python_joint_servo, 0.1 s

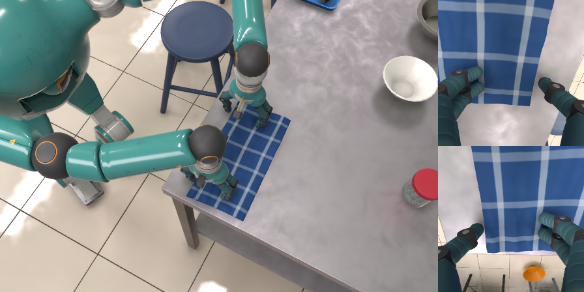R joints 128 8 -60 34 77 -99 31, 603 121 778, 0 0 -100, 93 38 0, 72, tips 0 -45 146, 12 44 146, -12 44 146. L joints 101 86 -56 103 -84 95 -116, 528 320 778, -1 -1 -100, -93 -37 1, 72, tips 0 45 146, 12 -44 146, -12 -44 147. Torso joints 261. Camera 852 -93 1723, -29 29 -91, 70 72 0
right.servo_j([2.243, 0.134, -1.048, 0.597, 1.341, -1.727, 0.538])
right.gripper.move(0.072)
right.move_thumb(0.000, -0.045, 0.146)
right.move_index(0.012, 0.044, 0.146)
right.move_middle(-0.012, 0.044, 0.146)
left.servo_j([1.764, 1.496, -0.972, 1.792, -1.463, 1.655, -2.019])
left.gripper.move(0.072)
left.move_thumb(0.000, 0.045, 0.146)
left.move_index(0.012, -0.044, 0.146)
left.move_middle(-0.012, -0.044, 0.147)
torso.move(0.261)

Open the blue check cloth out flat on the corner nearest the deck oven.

right.servo_j([2.247, 0.122, -1.049, 0.567, 1.341, -1.723, 0.522])
right.gripper.move(0.070)
right.move_index(0.012, 0.042, 0.146)
right.move_middle(-0.012, 0.042, 0.146)
left.servo_j([1.763, 1.493, -0.973, 1.782, -1.464, 1.656, -2.026])
left.gripper.move(0.070)
left.move_thumb(0.000, 0.045, 0.145)
left.move_index(0.012, -0.042, 0.146)
left.move_middle(-0.012, -0.042, 0.147)
